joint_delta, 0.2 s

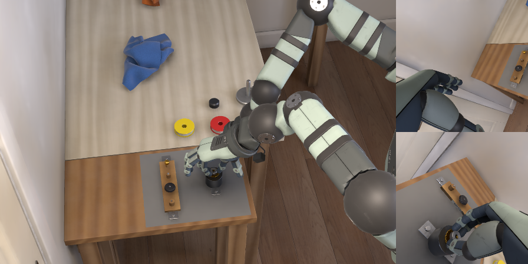R joints 115 19 44 107 31 20 -30, 525 -64 50, 1 0 -100, 93 37 1, 12, tips 13 27 104, 20 52 105, 5 53 105, -9 35 50. L joints 157 26 53 114 59 -16 -7, 478 129 319, 0 0 -100, -100 0 0, 81, tips 13 10 103, 18 -89 104, 3 -89 105, -11 -90 102. Torso joints 715. Base. Camera 309 871 1327, 17 -63 -76, -97 -24 -2

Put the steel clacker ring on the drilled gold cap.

R499501499500499500498499t500499500i500499500m500499500r500500500
